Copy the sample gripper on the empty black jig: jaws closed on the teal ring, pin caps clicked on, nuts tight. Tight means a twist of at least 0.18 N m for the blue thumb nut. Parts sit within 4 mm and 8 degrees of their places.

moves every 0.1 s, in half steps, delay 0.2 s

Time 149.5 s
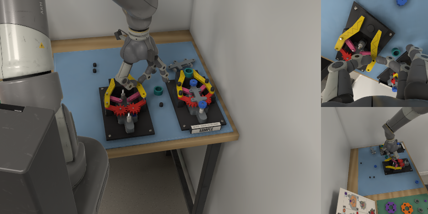C545 R493694469500600493574505567009t500481658i530594676m500513660r470595677e436561424

hold
R501508502499500498500
R503516500
R503518500497500500500
R502518499
R500518500
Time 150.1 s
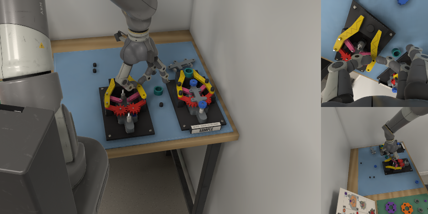C545 R493696469500600492574505567009t500481658i530594676m500513660r470595677e436563426

R500518500
R500516500
R500516500
hold
hold
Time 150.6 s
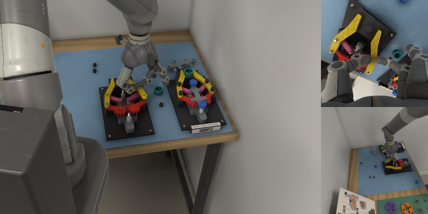C545 R493699469500600491574506567009t500481657i530594676m500513659r470595677e436565428

R498506501
R498500501
R499498498
R499500498
hold
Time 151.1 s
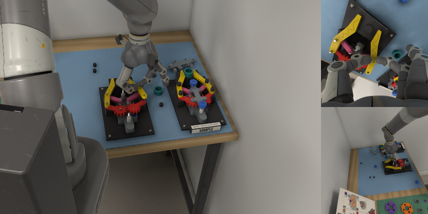C545 R493699469500600491574506567009t500481657i530594676m500513659r470595677e436565428

hold
R500494500507500500500
R499486498514500499500
R498480497519500498500
R497478500522500499500
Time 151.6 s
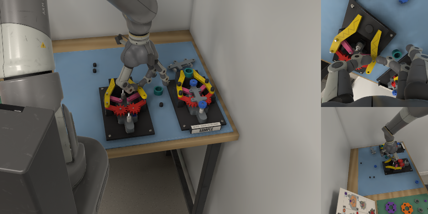C545 R493698469500600493574504567009t500481657i530594676m500513660r470595677e437563426

R498486501
hold
R500500500500500500500
hold
Rm500490494
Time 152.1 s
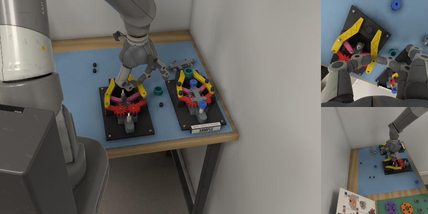C545 R493694469501600506574495567009t500481658i530594676m500513660r470595677e439556418

hold
hold
R500508497499502496500
R500514497500502493500
R502518499
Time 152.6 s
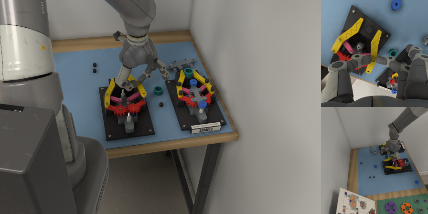C545 R493694469501600506574495567009t500481658i530594676m500513660r470595677e439556418

R500518500499500498500
R500520500
R500518500
R500516500
hold
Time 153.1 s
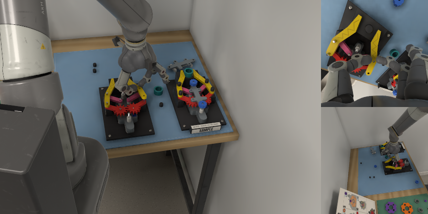C545 R493699469505600505575493566009t500481657i530594676m500514660r470595677e437559421

Rm500490497
R499512498
hold
hold
R499504498
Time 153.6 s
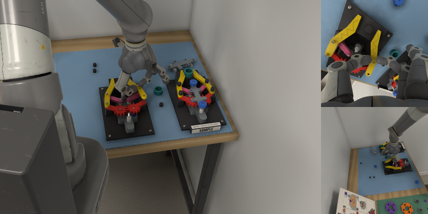C545 R493699469505600506575493566010t500481657i530594676m500514658r470595677e438559421

R499498498
hold
hold
hold
R500492500507500502500
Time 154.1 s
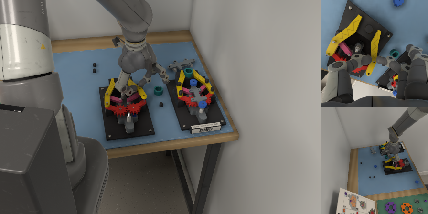C545 R493699469505600506575493566010t500481657i530594676m500514659r470595677e437559421

R500484500512500506500
R502480499515500506500
R502482499512500506500
R500488500508500504500
hold
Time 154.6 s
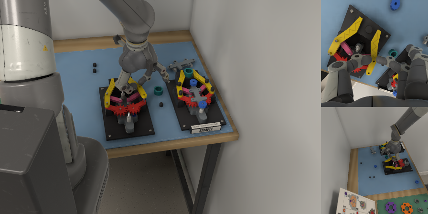C545 R493696469502599513575490566009t500481658i530594676m500514660r470595677e442554416

R500500500
hold
Rm500490494
hold
hold
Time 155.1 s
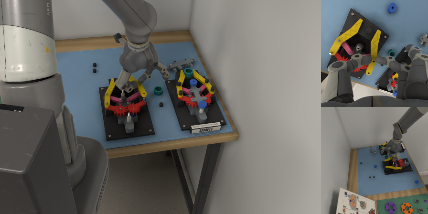C545 R493695469500599516575489565009t500481658i530594676m500514660r470595677e444553413

R500506500496500498500
R500514500494498495500
R500518500
R499518498499500498500
R500518497
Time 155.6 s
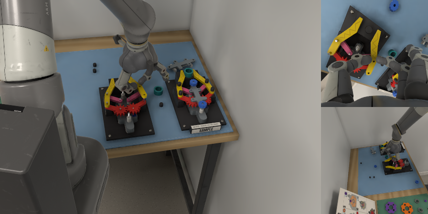C545 R493697469502599514574489566009t500481658i530594676m500513660r470595677e442554415

R499516498
R499508498
hold
R499500498
hold
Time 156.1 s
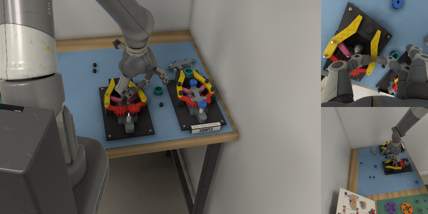C545 R493700468502599513574489566009t500481658i530594676m500513660r470595677e443556418

hold
Rt500503499m500494497
Rt500501500m500499500
Rt500498500m500501500
Rt500497500m500503500
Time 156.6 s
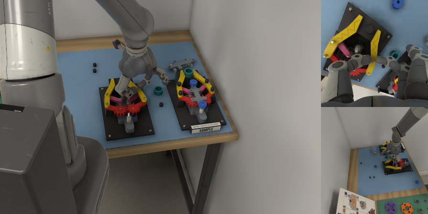C545 R493700468502599513574489566009t500481658i530594676m500514660r470595677e443556418

Rt500495500m500504500
Rt500494500i500509496m500507500r500509496
Rt500496500i500519490m500506500r500517491
Rt500498500i500518490r500521487
Ri500516490r500517488
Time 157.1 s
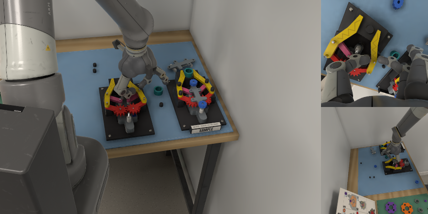C545 R493700468502599513574489566020t500476658i530599674m500519660r470600675e443556418

Ri500513491m500501500r500513490
R500496500i500510492r500508493
R500486500i500506495r500505496
R500460500i500503497r500502498e483486478
R502444503498504501500r500504496
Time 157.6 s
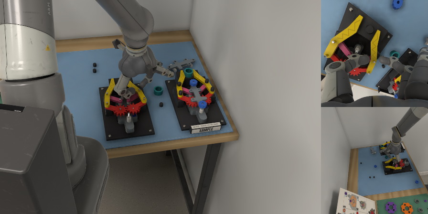C545 R493700468502599513574489566024t500475658i530622659m500522660r470622660e443556418

R507452512497520500500
R513472523497542500500r500504496
R520488535497564502500i500503497
R526498543497580502500
R531502547497584502500i500503497
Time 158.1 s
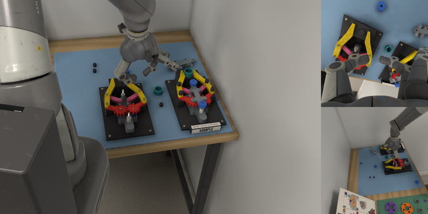C545 R495689472505599511588490547024t500475658i530620661m500522660r470621660e436554414

R528502546497584502500
R528500546500584503500i500503497e468574563
R530500545500584503500i500503497
R530500545500584503500i500506494
R530502545501586504500
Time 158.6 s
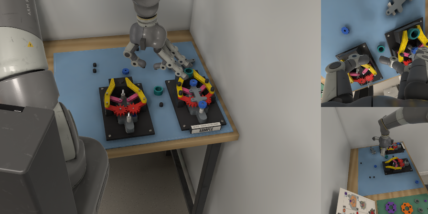C545 R503689484508600503595494468024t500475658i530618663m500522660r470621660e426571432

R530502545502584503500
R531500544502584503500
R530500545504584502500
R531500544504584502500
R531500544504584502500
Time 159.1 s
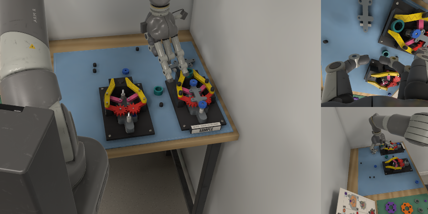C545 R511689497505600498540496409024t500475658i530619662m500522660r470621660e427591446

R530502545506584501500e529562531
R529502544506584501500e527560525
R529502544506584501500e534556522
R531506544507584500500
R530518542506582498500
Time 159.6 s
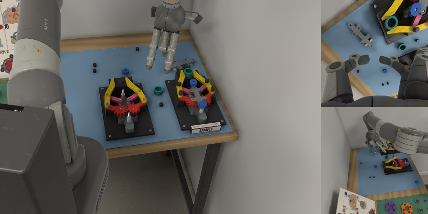C545 R519689509502600499460500408024t500475658i530619662m500522660r470621660e435608454

R524546537504572499500
R519566528504554499500
R511558514504528499500
R504534505503510498500
R502514499
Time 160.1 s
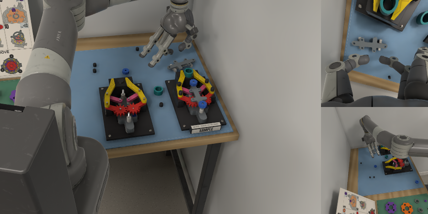C545 R526698519502600500414502450024t500475658i530619662m500522660r470621660e445625459

hold
hold
hold
hold
R499510498501498502500
R499522496
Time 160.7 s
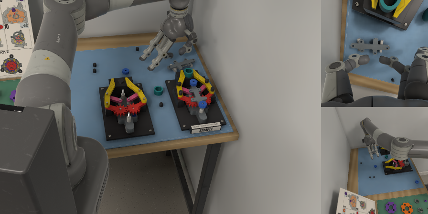C545 R526703519503600501411503454024t500475658i530619662m500522660r470621660e445628459

R500534497
R500538500502500499500e497530502
R500526500
hold
R499502498
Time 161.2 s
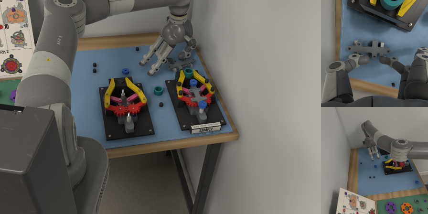C545 R526710519503600502412503453024t500475658i530619662m500522660r470621660e445632459

R500502500
Rt500505500m500495500r500503497
hold
Rm500495500
Rt500503500m500495500
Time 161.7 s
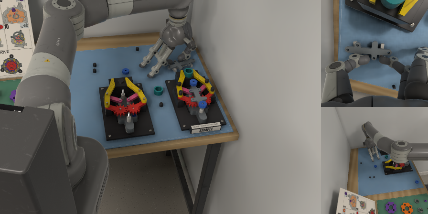C545 R526711519503600502412504453022t500476658i530619662m500521660r470621660e444632459

Rt500503500m500496500
Rt500503500m500496500
Rt500504500m500496500
Rt500499500m500500501
Rt500502498i500504496m500496498r500503498
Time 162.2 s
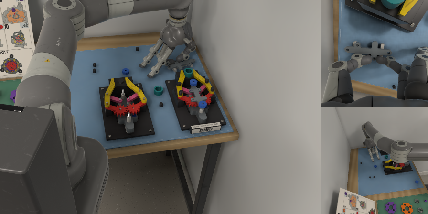C545 R526711519503600502412504453010t500481658i530619662m500514660r470620661e444632459

Rt500503498i500502498m500495498r500501499
R500492500i500501499r500499501
R500478500i500501500m500495498r500496504
R500470500t500505498i500500499m500493497r500494505
R500472500i500499500
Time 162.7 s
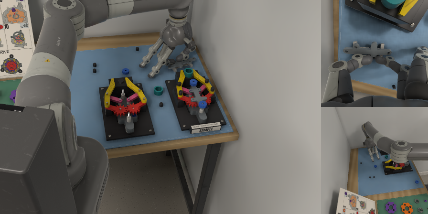C545 R526710519503600502412504453007t500482658i530617664m500512660r470621660e444632459

R500480500t500506497i500494504m500492496r500495504
Ri500492505m500491495
Rt500507497i500492505m500490495
R500500500t500507496i500492505m500489494r500498502
Rt500508496i500493504m500488494r500497502
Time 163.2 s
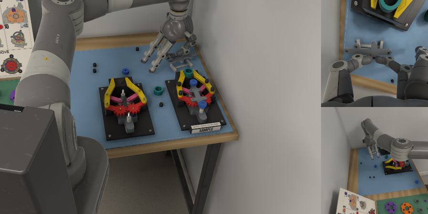C545 R526704519503600502412504453007t500482658i530613666m500512660r470615665e444629459

R497492492501498502500t500509495i500493504m500487493r500497502
R489480483501492502500i500492504r500498501
R475454461502480503500
R459426433504464505500i500495503r500501499
R446424410505454506500
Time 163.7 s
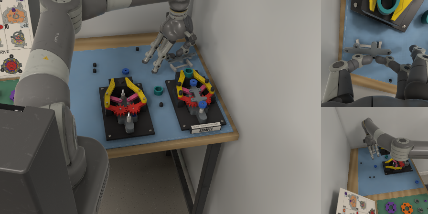C545 R525702517502600503413504450006t500483658i530600673m500512660r470607671e442626459

R439450401505450509500e435406462
R439478401503450510500
R440494400500450510500
R440498400500448510500
R439498401500448510500
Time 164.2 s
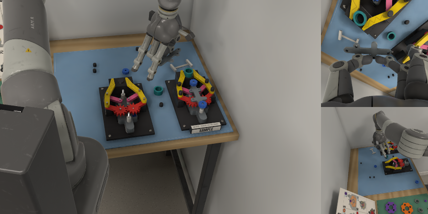C545 R510688494494599509441503420006t500483658i530596676m500512660r470603673e425602450

R439500401499448511500
R439500401496448511500
R440500402496450511500
R438500404496450511500
R445508416496456511500e494458459
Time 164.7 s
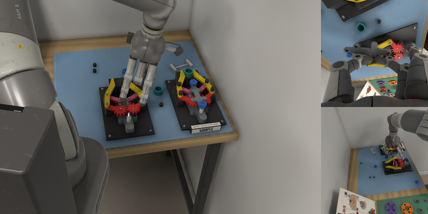C545 R493688466482598504486502401006t500483658i530595676m500512660r470603673e419581436

R460522438496466508500e497482482
R478528461495478504500
R491522485
R499514496
hold
